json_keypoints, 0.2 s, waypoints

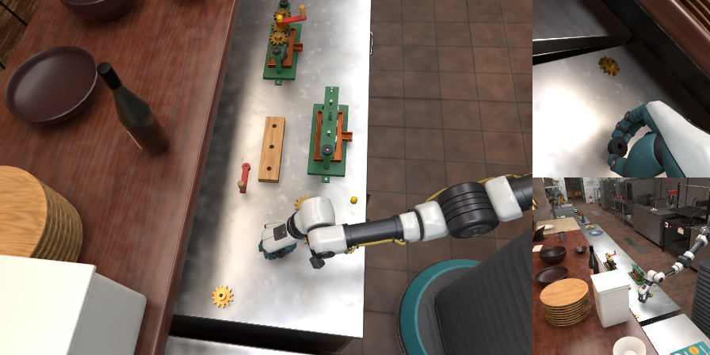R 705 -165 16, 0 0 -100, 100 9 0, 20, tips 15 29 124, 25 63 125, 5 64 125, -10 40 61, -21 39 55. Base. Camera 641 140 1078, 8 -45 -89, -99 4 -11
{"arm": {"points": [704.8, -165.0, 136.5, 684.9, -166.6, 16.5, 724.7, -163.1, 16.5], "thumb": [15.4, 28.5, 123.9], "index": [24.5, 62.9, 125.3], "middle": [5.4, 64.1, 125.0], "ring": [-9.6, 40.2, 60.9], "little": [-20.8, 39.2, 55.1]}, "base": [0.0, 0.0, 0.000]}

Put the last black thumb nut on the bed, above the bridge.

{"arm": {"points": [704.9, -165.3, 136.5, 692.3, -166.1, 16.5, 717.6, -163.9, 16.5], "thumb": [18.2, 55.5, 113.8], "index": [22.1, 49.4, 121.0], "middle": [5.2, 49.6, 119.0], "ring": [-9.6, 40.3, 58.8], "little": [-20.9, 39.7, 53.0]}}
